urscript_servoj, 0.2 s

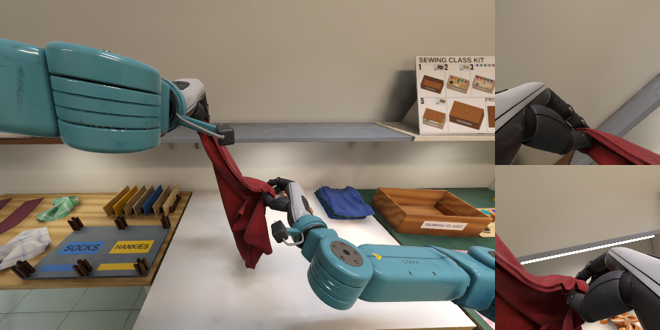R joints 74 38 -78 137 -10 -84 133, 512 -45 1101, 64 64 -41, 76 -50 41, 0, tips 22 51 119, 21 74 126, 5 43 107. L joints 149 32 -107 125 50 -81 100, 522 96 1281, 69 1 -72, -72 -1 -69, 0, tips 16 -42 125, 22 -53 126, 3 -46 125. Torso joints 283. Base. Head 0 28. Camera 169 0 1367, 89 0 -46, 0 -100 0
servoj([1.2841, 0.6595, -1.3655, 2.3909, -0.1788, -1.4715, 2.3168]) # right
rq_move(255) # right
set_thumb([0.022, 0.051, 0.119]) # right
set_index([0.021, 0.074, 0.126]) # right
set_middle([0.005, 0.043, 0.107]) # right
servoj([2.6007, 0.5643, -1.8627, 2.1760, 0.8694, -1.4095, 1.7499]) # left
rq_move(255) # left
set_thumb([0.016, -0.042, 0.125]) # left
set_index([0.022, -0.053, 0.126]) # left
set_middle([0.003, -0.046, 0.125]) # left
set_torso([0.283])
set_base([0.000, 0.000, 0.0000])
set_head([-0.0007, 0.4803])

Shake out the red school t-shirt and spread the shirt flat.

servoj([1.1959, 0.6095, -1.3831, 2.3317, -0.2923, -1.4160, 2.4547]) # right
set_thumb([0.017, 0.058, 0.116]) # right
set_index([0.021, 0.073, 0.126]) # right
set_middle([0.005, 0.036, 0.101]) # right
servoj([2.5947, 0.5422, -1.8556, 2.1446, 0.8921, -1.4030, 1.7382]) # left
set_thumb([0.019, -0.074, 0.109]) # left
set_index([0.019, -0.030, 0.115]) # left
set_middle([0.005, -0.036, 0.119]) # left
